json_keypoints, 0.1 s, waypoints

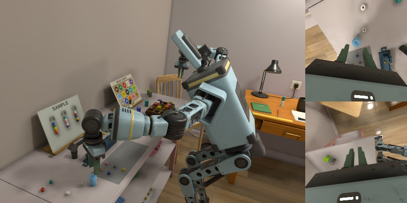R 380 -424 182, 1 -1 -100, -100 2 -1, 13. L 394 752 82, -1 0 -100, 84 -54 -1, 42. Base. Camera -43 1348 677, 32 -87 -38, -92 -37 8
{"right": {"points": [379.1, -423.0, 302.5, 396.1, -424.0, 182.6, 363.4, -423.5, 182.4]}, "left": {"points": [395.2, 752.9, 202.1, 420.3, 735.6, 82.0, 367.9, 769.3, 82.3]}, "base": [0.0, 0.0, 0.000]}

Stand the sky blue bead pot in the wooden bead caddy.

{"right": {"points": [377.9, -422.8, 302.6, 395.2, -423.6, 182.7, 362.5, -423.3, 182.5]}, "left": {"points": [398.0, 760.7, 197.6, 423.3, 744.4, 77.4, 371.0, 778.2, 77.9]}, "base": [0.0, -0.5, 0.000]}
